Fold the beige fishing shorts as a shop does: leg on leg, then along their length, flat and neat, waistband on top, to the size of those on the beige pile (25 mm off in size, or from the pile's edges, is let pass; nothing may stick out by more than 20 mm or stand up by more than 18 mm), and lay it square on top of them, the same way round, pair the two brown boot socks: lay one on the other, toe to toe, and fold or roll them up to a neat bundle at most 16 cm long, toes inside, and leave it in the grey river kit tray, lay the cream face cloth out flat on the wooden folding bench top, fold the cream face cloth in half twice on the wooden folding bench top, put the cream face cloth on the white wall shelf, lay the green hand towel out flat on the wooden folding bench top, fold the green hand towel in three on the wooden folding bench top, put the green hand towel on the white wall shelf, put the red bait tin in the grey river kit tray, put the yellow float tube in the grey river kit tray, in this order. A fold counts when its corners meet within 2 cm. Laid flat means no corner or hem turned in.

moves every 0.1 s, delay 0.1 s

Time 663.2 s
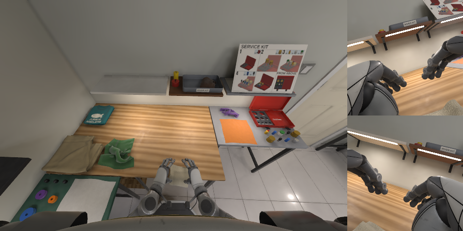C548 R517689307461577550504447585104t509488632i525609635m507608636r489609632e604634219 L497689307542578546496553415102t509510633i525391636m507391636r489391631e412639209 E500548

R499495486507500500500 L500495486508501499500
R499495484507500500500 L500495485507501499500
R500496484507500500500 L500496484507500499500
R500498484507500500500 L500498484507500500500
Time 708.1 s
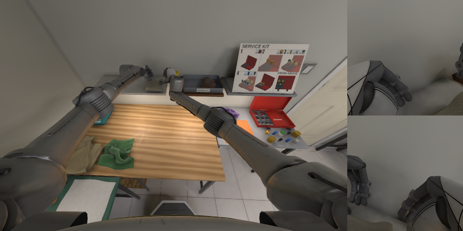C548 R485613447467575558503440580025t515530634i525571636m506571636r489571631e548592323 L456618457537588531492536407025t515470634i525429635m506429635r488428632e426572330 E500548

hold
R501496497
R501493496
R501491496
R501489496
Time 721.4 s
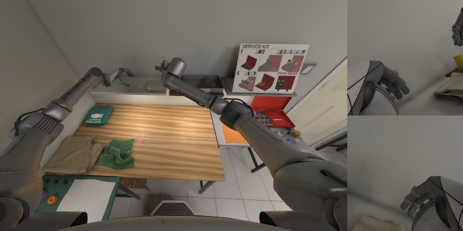C548 R482596426462585535502463593058t513514634i525588636m506589636r489589631e564585327 L424609433548578540469558424058t513486634i525412635m506412635r488411632e383582306 E500548

R504502491503500500500 L518489502499497499500
R504502491504500501500 L518490501499497499500
R504503491504500501500 L518491501498497500500
R503503491503500501500 L518492502498496500500e505490508
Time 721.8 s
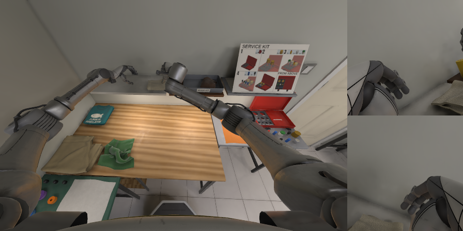C548 R483597423462583540503458591060t512513634i525588636m506589636r489589631e567590324 L431605434548578540473556422059t512487634i525412635m506411635r488411632e383579308 E500548

R503503490503501501500 L518494502499496499500
R503503490503501501500 L518495502500497499500
R502503490504500500500 L519497501499497499500
R502504490504500500500 L519498502499497499500
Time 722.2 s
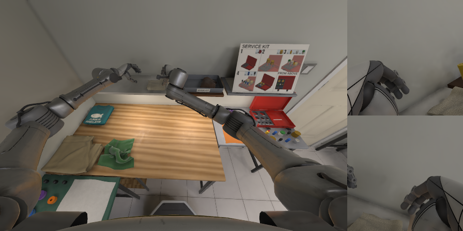C548 R484599420461581544504454589060t512513634i525588636m506589636r489589631e569595321 L438603436546579541478555419059t512487634i525412635m506411635r488411632e384577310 E500548

R501504490504500500500 L521499502499497499500
R501505489504500500500 L521500503499496499500
R501505489505500500500 L522500503499496499500
R501507489505500500500e504509493 L523499503500497499500
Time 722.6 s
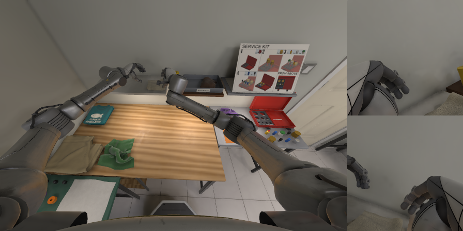C548 R484601416462578549504448586060t512513634i525588636m506589636r489589631e570600318 L446604438546579541483553417059t512487634i525412635m506411635r488411632e390582312 E500548

R501507488504500500500e504509493 L523499503500497499500
R502508488504500500500 L523500503499497499500
R501508488505499500500 L522500503499497499500
R501508488505499500500 L521499504500496500500
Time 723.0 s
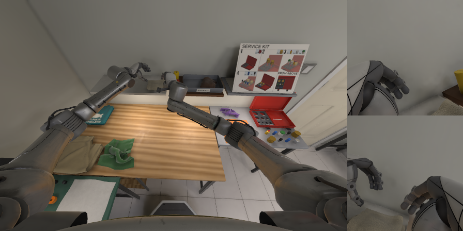C548 R484604412462575554504443582060t512513634i525588636m506589636r489589631e572605315 L455604440545579542487552416059t512487634i525412635m506411635r488411632e398587314 E500548

R501509488504500500500 L520500503500496500500
R501510488504500500500 L519500502499497499500
R500510488504500500500 L517501502499497499500
R500510489505500500500 L515500502499497499500
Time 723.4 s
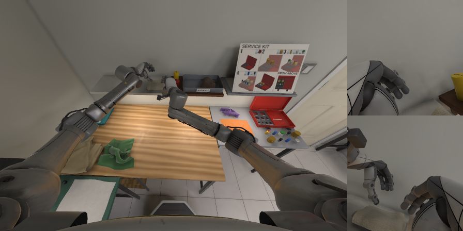C548 R484608407462571559503438578060t512513634i525588636m506589636r489589631e573611310 L462604442544579543492551414059t512487634i525412635m506411635r488411632e406591317 E500548

R500511489505500500500 L512501501499497499500
R501512489505500500500 L509502501500497500500
R500515489506500500500e499513487 L508505501
R500518489507500500500e498513486 L507509500
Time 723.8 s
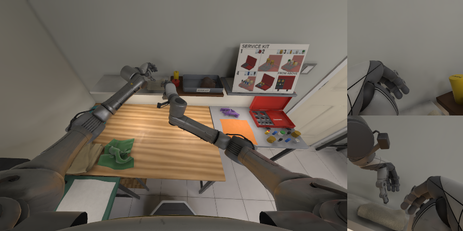C548 R484613403462567564503432573060t512513634i525588636m506589636r489589631e572617304 L467606444543579544496550414059t512487634i525412635m506411635r488411632e412594318 E500548

R500515491506500500500 L505512500
R500510494505499500500 L503514499
R500505497 L501512499500500500500
L500509498
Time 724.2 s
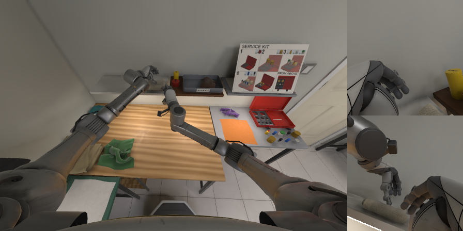C548 R483619401462561569503426567060t512513634i525588636m506589636r489589631e572622298 L468612444543579544496550414059t512487634i525412635m506411635r488411632e416596317 E500548

R501499499 L501504498
hold
Lt500501500
hold
hold
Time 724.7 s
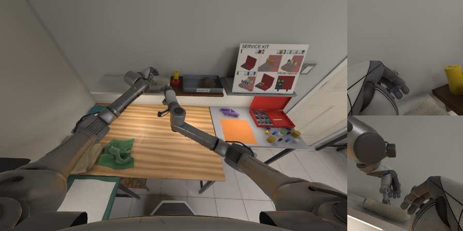C548 R483619401462561569503426567060t512513634i525588636m506589636r489589631e572622298 L468613444543579544496550414058t513486634i525412635m506411635r488411632e416597317 E500548

Lt500502500
hold
R501499500
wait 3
L501500497t500502500
L501500495
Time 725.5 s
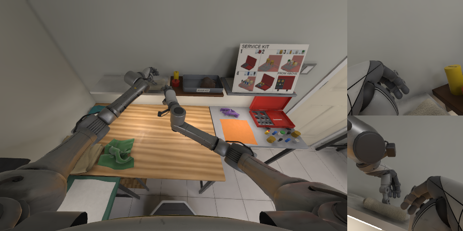C548 R483619401462561569503426567060t512513634i525588636m506589636r489589631e572622299 L468613444543579544496550414059t513486634i525412635m506411635r488411632e416597317 E500548

L501499493501500500500
L500499492t499503500
L500500491501500500500t499504500
L500499490
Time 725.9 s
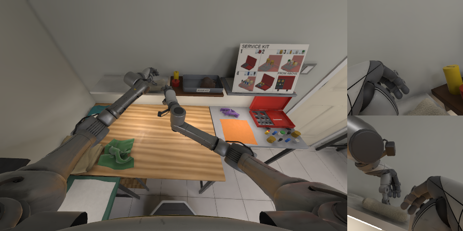C548 R483619401462561569503426567060t512513634i525588636m506589636r489589631e572622298 L468613442543579544495551414058t513486634i525412635m506411635r488411632e415599316 E500548

L500499491501500499500
L500499491
L501500491501500500500
L500499491t499504500
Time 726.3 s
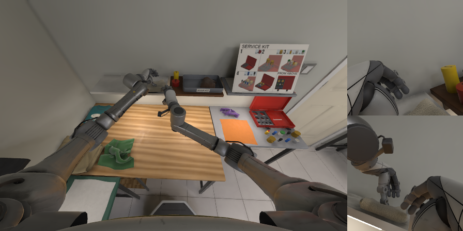C548 R483619401462561569503426567060t512513634i525588636m506589636r489589631e572622298 L468613439543578545496552415058t513486634i525412635m506411635r488411632e414602313 E500548

L500500491501500500500t499504501
L500500491
L501499491501500500500
L500499491502500500500t499505500
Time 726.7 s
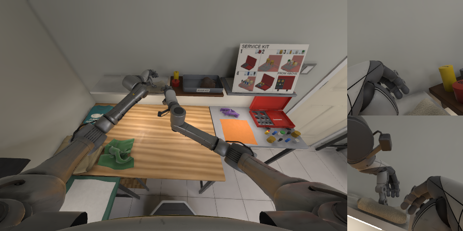C548 R483619401462561569503426567060t512513634i525588636m506589636r489589631e572622299 L468613436543578546496553415058t513486634i525412635m506411635r488411632e412604311 E500548

L500500491
L501500491
L501500493
L500500494t499505499
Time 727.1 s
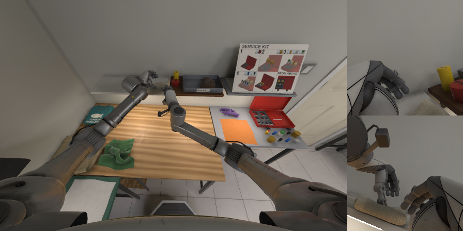C548 R483619401462561569503426567060t512513634i525588636m506589636r489589631e572622299 L468613433543577548496554416059t512487635i525412635m506411635r488411632e411607308 E500548

hold
L500500498501500500500
hold
hold
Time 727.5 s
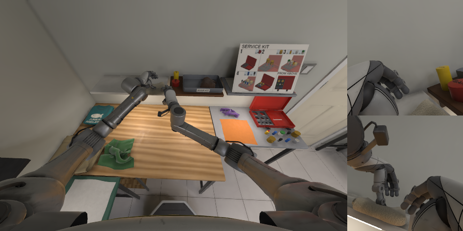C548 R483619401462561569503426567060t512513634i525588636m506589636r489589631e572622299 L468613432543577548496555416059t512487634i525412635m506411635r488411632e411608307 E500548

L500496499
L500491499
L499486498501500500500
L498483496502500500500
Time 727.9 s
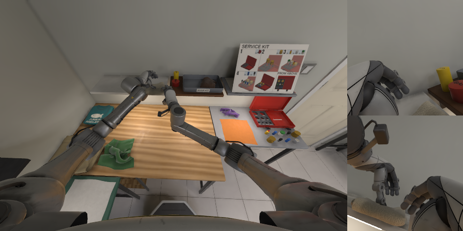C548 R483619401462561569503426567060t512513634i525588636m506589636r489589631e572622299 L467612432543577548496555416061t512489634i525412635m506411635r488411632e410608307 E500548

L498483495t500499500
L499485494502500500500t501497500
L498490495t501496500
L498494494502501500500
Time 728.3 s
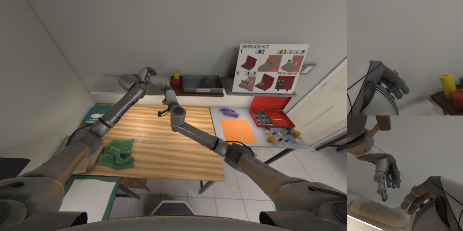C548 R483619401462561569503426567060t512513634i525588636m506589636r489589631e572622299 L466605430543575550496557418062t512490634i525412635m506411635r488411632e409607307 E500548

L497497493502501500500
L496499490503500499500
L496499488503500499500e495507492
L497499486503500500500e494507491
